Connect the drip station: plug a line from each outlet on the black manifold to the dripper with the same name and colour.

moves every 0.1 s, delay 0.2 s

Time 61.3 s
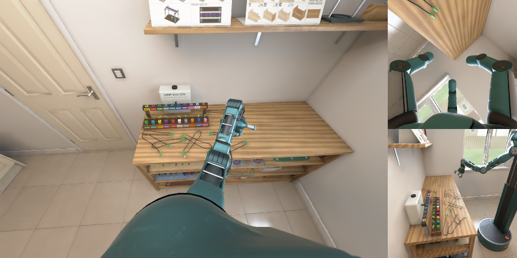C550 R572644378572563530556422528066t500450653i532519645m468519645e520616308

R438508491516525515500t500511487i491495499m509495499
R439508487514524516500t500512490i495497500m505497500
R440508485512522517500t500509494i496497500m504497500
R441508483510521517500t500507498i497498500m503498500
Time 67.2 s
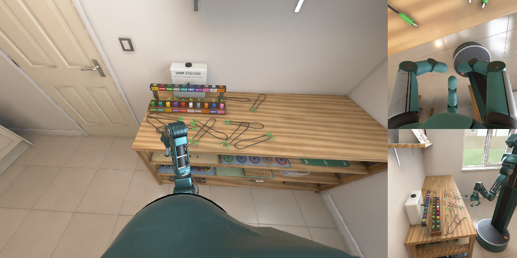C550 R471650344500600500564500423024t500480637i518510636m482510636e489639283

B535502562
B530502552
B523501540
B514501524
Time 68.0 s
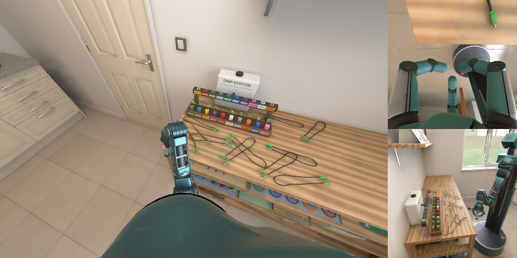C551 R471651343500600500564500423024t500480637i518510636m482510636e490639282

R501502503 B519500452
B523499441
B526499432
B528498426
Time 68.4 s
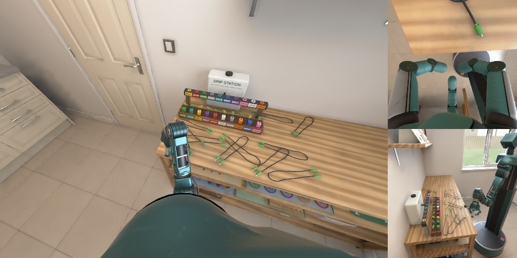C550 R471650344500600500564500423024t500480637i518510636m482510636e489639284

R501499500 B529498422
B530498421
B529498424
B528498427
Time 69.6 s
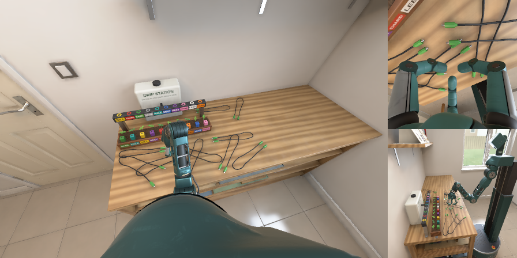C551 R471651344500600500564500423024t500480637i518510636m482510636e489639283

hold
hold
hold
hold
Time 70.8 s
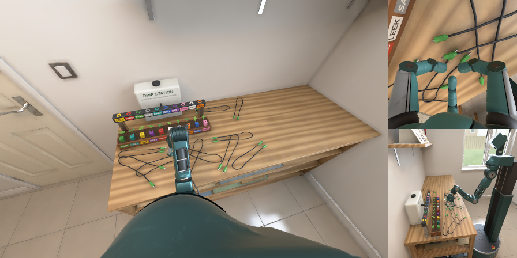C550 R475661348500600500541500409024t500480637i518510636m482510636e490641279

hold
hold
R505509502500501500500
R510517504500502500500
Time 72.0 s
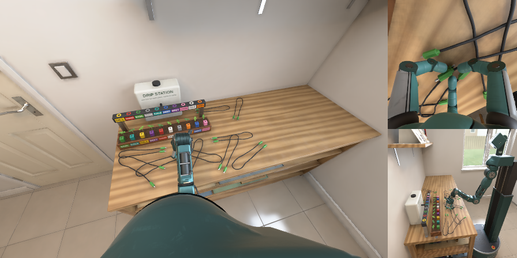C550 R479672350500600500537500407024t500480637i517510636m482510636e492643275

hold
hold
Rt500505500i496498501m504498501
hold
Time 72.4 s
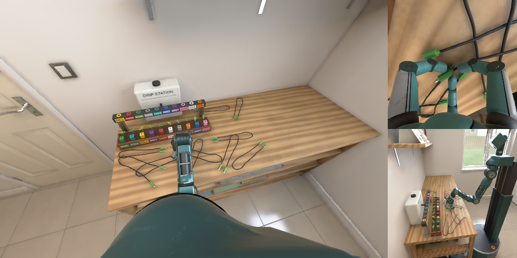C550 R479672350500600500537500407024t500480637i517510636m482510636e492643274

Rt500505499i496498500m504498500
Rt500499500i495497500m505497500
Rm501500500
Ri495497499
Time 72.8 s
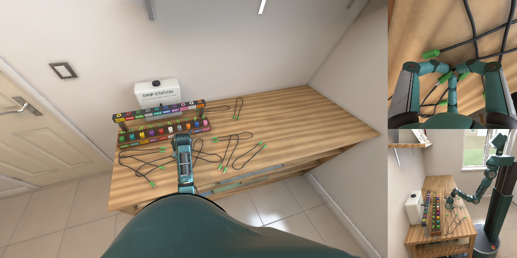C550 R479672350500600500537500407016t500484637i514508637m485508637e492643274

Ri495497499
Rt500500499i495497500
hold
Ri496498500
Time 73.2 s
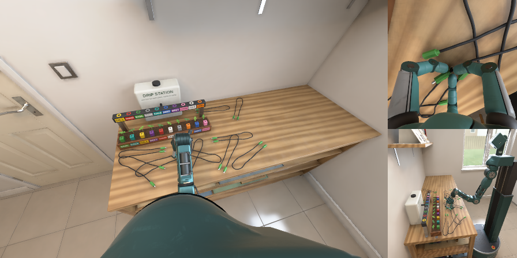C550 R479672350500600500537500407013t500482637i509505636m486508637e492643274

Ri496498500
Ri496498500
Ri496498500
Rt500505498i496497496m507496496
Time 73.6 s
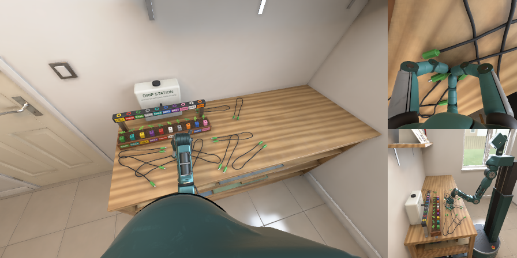C550 R479672350500600500537500407009t500482636i504502636m486508637e492643274

Rt500503500i499499500m503499499
Rt500505501m504497500
Rt500504501i500500502m504498501
Rt500505500
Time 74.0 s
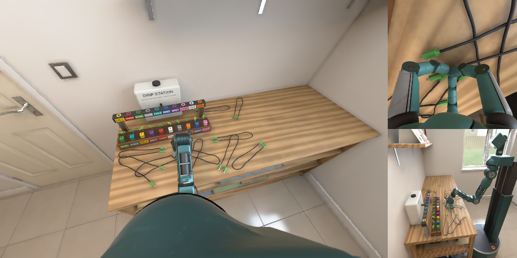C550 R479672350500600500537500407003t500485635i501500635m489507636e492643274

Rt500506500m506497499
Rt500506499m506496498
R500498500t500507499m507496498
R500495500t500507498i498499499m507496498
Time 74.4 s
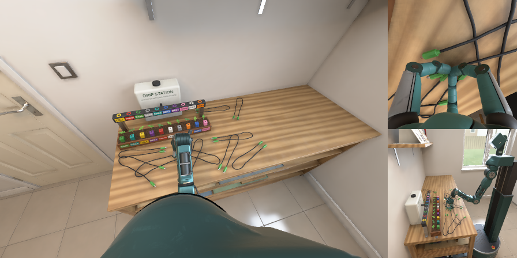C550 R479672350500600500537500407001t500488638i502501637m490506638e492643274

R500490500t500508497m508496497
R500486500t500509497m508495497
R500483500
R500482500t500504496i499500497m504498496
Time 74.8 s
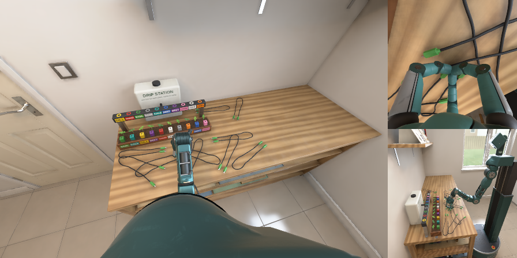C550 R479670350500600500537500407000t500491640i504502639m492505640e492642275

R500486500t500503496i500500497
R500493500
Rt500504496i497498496m505497495
Rt500505496m506497495
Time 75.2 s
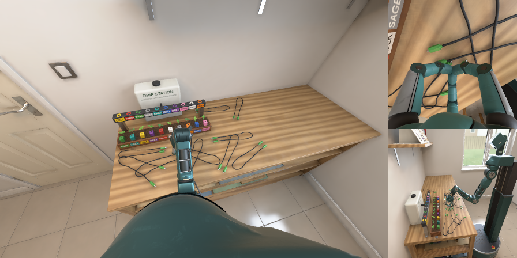C550 R479663350500600500537500407000t500492639i506503638m493504640e491641278

Ri496498497
Rt500503497i498499497m504498496
Rt500496498i504502499m498501498
Rt500489499i510506499m491505498
Rt500487499i512507500m489506499
Rt500491500
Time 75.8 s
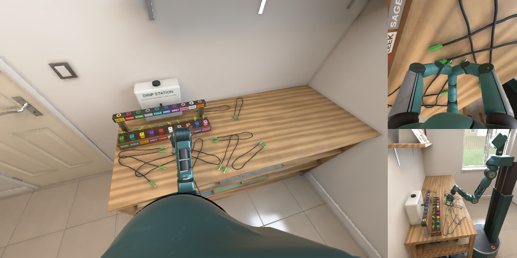C550 R479663350500600500537500407000t500491637i507504636m493504637e491641279

hold
hold
hold
Rt500501500i499500500
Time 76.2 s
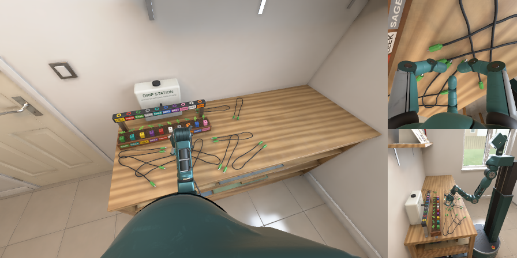C550 R479663350500600500537500407025t500479636i518510636m483510636e491641279

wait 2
R499495498505490493500
R498492495510479485500
R497492493511474481500
R497494492510473480500
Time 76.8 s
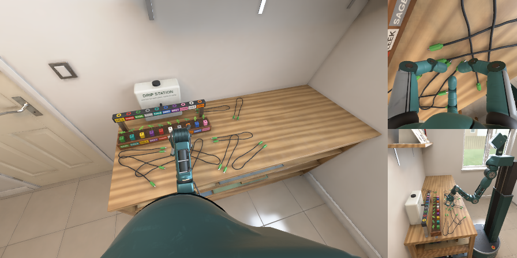C551 R479661349507600505546502411025t500480637i518510636m482510637e491641278

R497495493509472480500
R498496493509472480500
R498497493508473479500
R499497493508473478500
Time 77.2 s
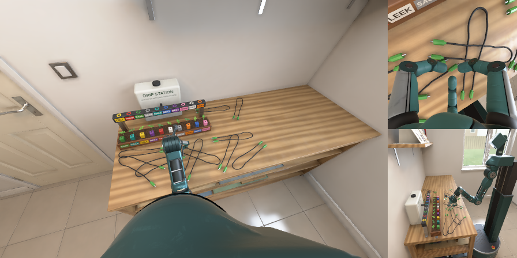C550 R478659347529592527577495437025t500480637i518510636m482510637e489644270

R499497493507473478500
R499498493506473478500
R499498493506473478500
R499498493506473478500
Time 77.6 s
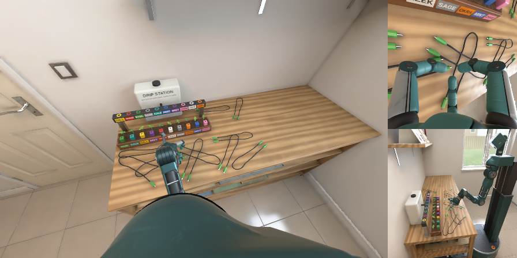C550 R478657345540576551591472469025t500480637i518510636m482510637e490646260

R500498493505473477500
R500498493505473477500
R500499493504473477500
R500498494504474477500
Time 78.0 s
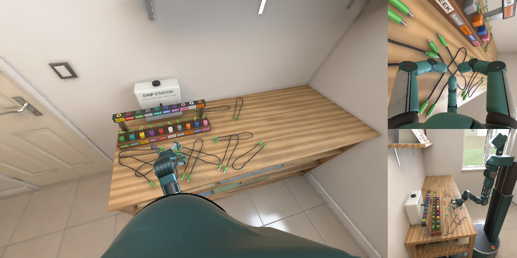C550 R478656342538558573583444501025t500480637i518510636m482510637e493647251

R500498494504474476500
R499498494504473476500
R499498494504473476500
R498498494503474476500
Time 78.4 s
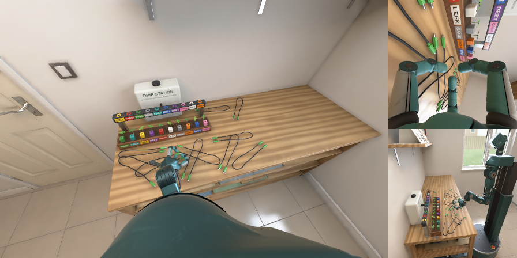C550 R477654340523542588553419525025t500480637i518510636m482510637e497647242

R497499496503474476500
R496500498502474476500
R496502500502474476500
R496503502501474476500
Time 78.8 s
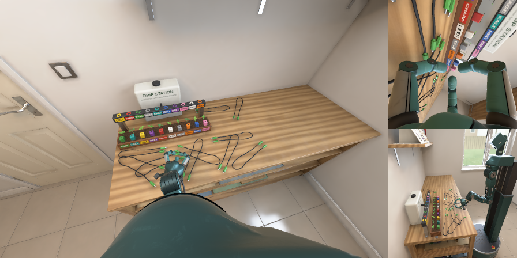C550 R476654338500533594510406533025t500480637i518510636m482510637e499646235

R496503504501474476500
R496502505501474475500
R496503506500474475500
R497503506499474476500
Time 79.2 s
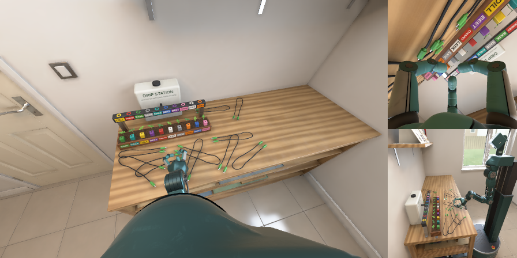C550 R474655339476536590466410527025t500480637i518510636m482510637e499646234

R497503506499474476500
R497503506500473475500
R497503506499473476500
R497502506498474476500
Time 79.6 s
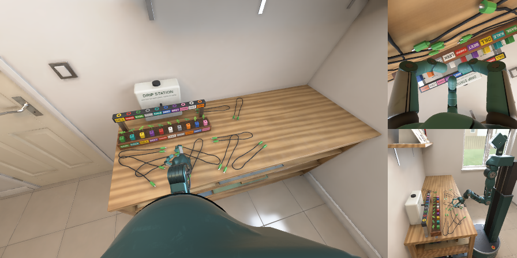C550 R472656341458548577429429506025t500480637i518510636m482510637e496647240

R496502506498474476500
R496503506498474476500
R496503505497474476500
R496503505496473476500
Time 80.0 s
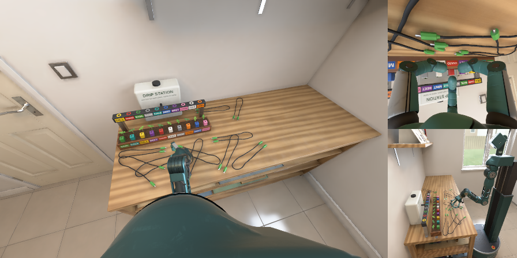C550 R470658343452566558413458476025t500480637i518510636m482510637e494647250

R495504506495473476500
R496504506495474477500
R495505505494474477500
R496505505493474477500
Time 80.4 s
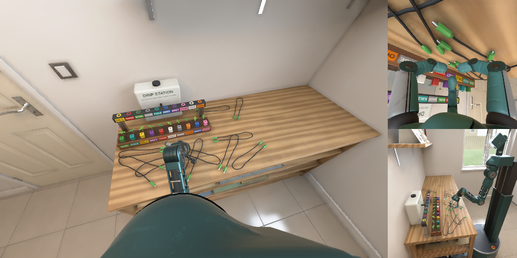C550 R469660345460585535419486444025t500480637i518510636m482510637e491646261

R495505505491474477500
R496506505490475478500
R496509504490478480500
R497511503490482484500
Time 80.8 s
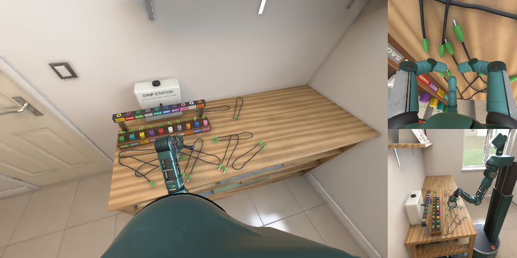C550 R467662347482597513444501417025t500480637i518510636m482510637e486643271

R499507501494489490500
hold
hold
R497508498500495501500
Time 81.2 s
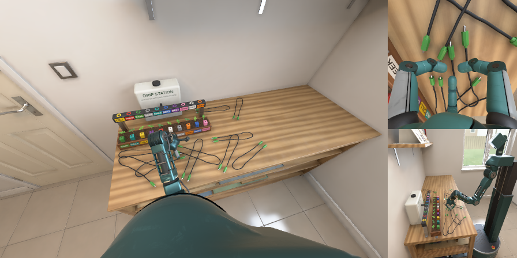C550 R467666347501600500463500407025t500480637i518510636m482510637e482640277

R494516497500491501500
R495517498500493500500
R498513499
R500508500
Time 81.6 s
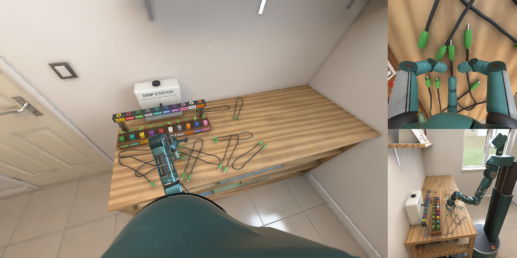C550 R466670346500600500471500404025t500480637i518510636m482510637e483641275

R500505500
R500503500
hold
hold
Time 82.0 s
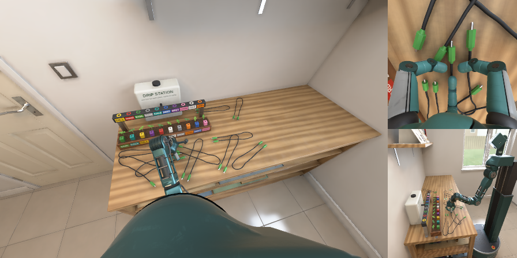C550 R465673346500600500472500404025t500480636i518510636m482510637e483642274

hold
R503502498
R506504494
R508504490
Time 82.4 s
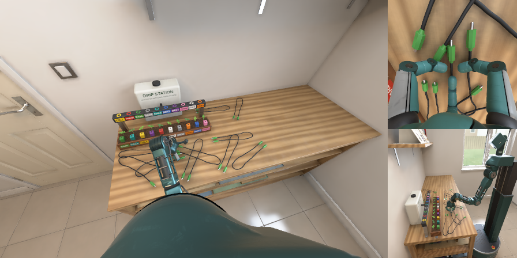C550 R465674346500600500472500404025t500480636i518510636m482510637e483642274

R509503488
R508502486
R507502487m500500501
R505501493
